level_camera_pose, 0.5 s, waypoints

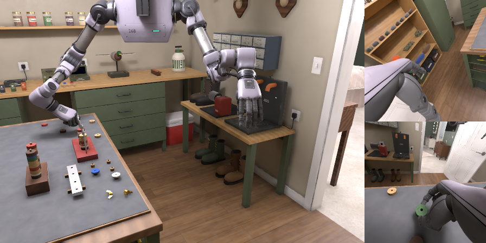R -584 524 1331, -1 91 42, 100 4 -6, 14, tips 14 26 124, 22 66 125, 5 43 68, -11 40 60, -27 38 55. L 213 330 895, 0 100 0, 5 0 100, 96, tips 15 12 123, 26 -105 124, 5 -106 125, -16 -106 122, -40 -102 103. Base. Camera 584, 0 36 93, 100 0 0
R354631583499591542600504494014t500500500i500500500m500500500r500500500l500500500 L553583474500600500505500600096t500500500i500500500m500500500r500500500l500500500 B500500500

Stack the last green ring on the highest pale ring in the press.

R361619557512590541593505463000t502510498i499490497m500500496r500501497l500501498
